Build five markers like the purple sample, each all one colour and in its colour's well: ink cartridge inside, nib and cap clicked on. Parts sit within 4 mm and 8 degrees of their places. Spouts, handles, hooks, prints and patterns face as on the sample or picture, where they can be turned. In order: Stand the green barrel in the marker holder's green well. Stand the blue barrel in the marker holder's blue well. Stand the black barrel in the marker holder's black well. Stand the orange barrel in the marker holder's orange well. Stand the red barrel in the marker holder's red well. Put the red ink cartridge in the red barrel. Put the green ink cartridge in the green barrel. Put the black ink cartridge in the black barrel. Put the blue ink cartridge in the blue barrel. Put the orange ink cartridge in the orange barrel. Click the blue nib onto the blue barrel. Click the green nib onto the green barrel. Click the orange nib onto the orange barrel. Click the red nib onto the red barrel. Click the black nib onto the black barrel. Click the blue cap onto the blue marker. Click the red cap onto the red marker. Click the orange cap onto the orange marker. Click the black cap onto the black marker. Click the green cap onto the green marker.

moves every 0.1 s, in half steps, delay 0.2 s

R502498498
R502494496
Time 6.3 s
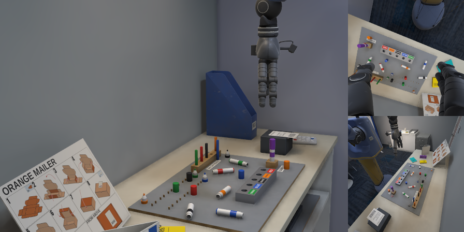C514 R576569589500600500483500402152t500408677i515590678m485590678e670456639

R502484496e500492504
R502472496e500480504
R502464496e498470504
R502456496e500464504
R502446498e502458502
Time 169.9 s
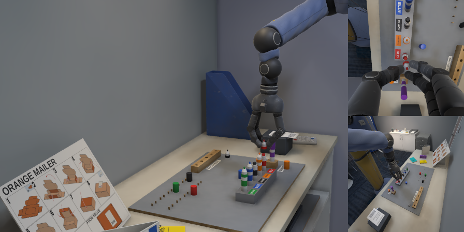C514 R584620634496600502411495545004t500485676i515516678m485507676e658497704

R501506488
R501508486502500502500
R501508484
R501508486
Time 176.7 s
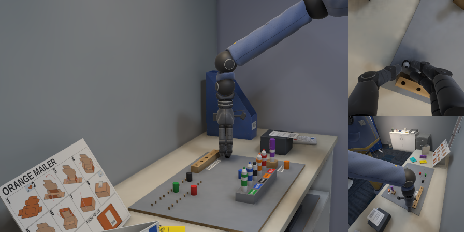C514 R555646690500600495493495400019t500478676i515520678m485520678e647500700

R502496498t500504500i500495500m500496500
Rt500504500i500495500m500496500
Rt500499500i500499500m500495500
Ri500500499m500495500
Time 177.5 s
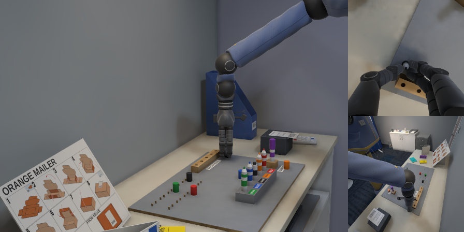C514 R555647690500600495493495400009t500481676i515515678m485510678e647500700

Rt500506498i500495499m500498499
hold
hold
R502484498i500494498
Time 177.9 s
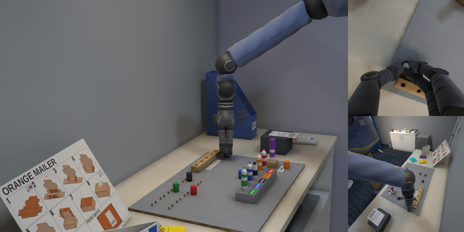C514 R555647690500600495493495400005t500483676i515515678m485508677e647500700

R502466496
R505442484500494500500m500499500e508476504
R508420464500488500500e512464505
R511402435500476500500
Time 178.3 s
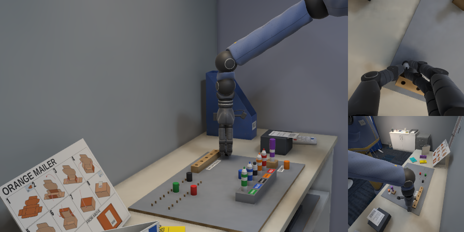C514 R554644690499600495493495400004t500484676i515515678m485507677e648499700

R517396405500464500500
R522396387502458498500
R522398379500454498500e490460493
R523410375500452498500e482460491
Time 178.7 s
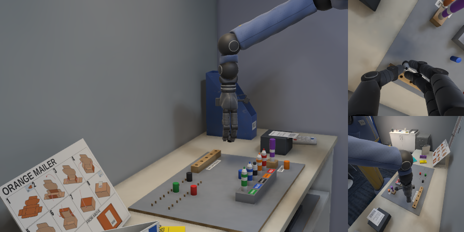C514 R556624677499600495510495401004t500484676i515515678m485506677e653491702

R523426373500452498500e471466486
R523454375498454498500e459476482
R523478373498452498500e447484477
R523492373498452498500e437490473
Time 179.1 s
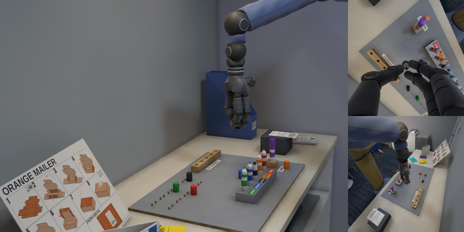C514 R561604648501600496547496412004t500484676i515515678m485506677e648481699

R523504375498454498500e433494470
R524524377498454500500e424504462
R524544383498456500500e422516460
R519558405498464500500e430528462
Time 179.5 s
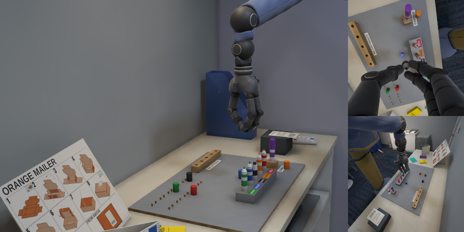C514 R565604621503600497575496434004t500484676i515515678m485506677e632479692

R514564431498474500500e445536471
R508550460498486500500
R505530484
R504512496
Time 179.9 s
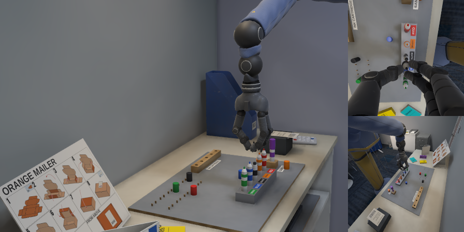C514 R568617603504600497589495454004t500484676i515515678m485506677e618484685

hold
hold
R500498496
hold
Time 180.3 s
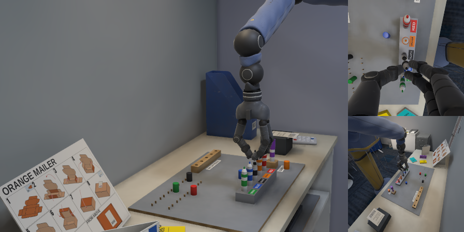C514 R569620602504600497589495455004t500484676i515515678m485506677e618485685

hold
R502500502
R504506506500500498500
R503508510500500496500
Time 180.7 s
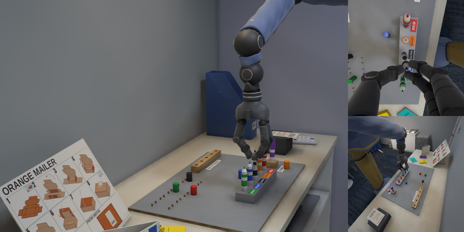C514 R568620602504600497589495455004t500484676i515515678m485506677e618486685

R503510510
R504510506
R502510502502500498500
R502508498
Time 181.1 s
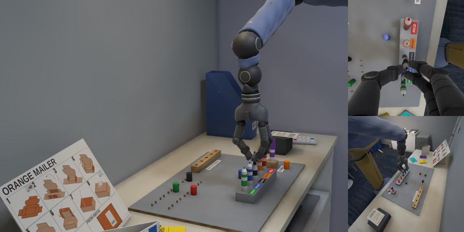C514 R569622604506600497589493455004t500484676i515515678m485506677e619487685

R502506496
R502504498t500503499i500493497
R502504500
R502506498
